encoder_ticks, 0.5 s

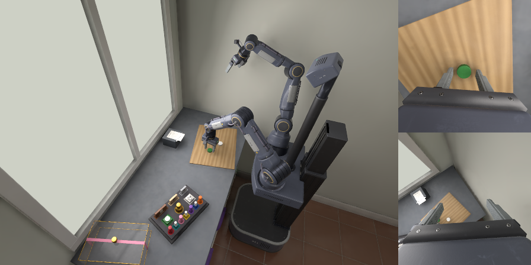R joints 2 6 22 62 -41 94 34, 463 -323 512, 41 -23 -88, -49 -87 0, 105. L joints -35 59 -16 85 -6 46 109, 497 -4 33, 0 0 -100, 98 -18 0, 54. Torso joints 501. Base. Camera 211 963 1169, 26 -67 -70, -93 -36 0
2076,2115,2302,2757,1580,3122,2439,105,1654,2718,1863,3011,1978,2574,3289,54,501,0,0,2048

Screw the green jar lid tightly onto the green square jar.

2076,2115,2302,2757,1580,3122,2439,105,1656,2732,1861,3014,1978,2557,3291,32,501,0,0,2048
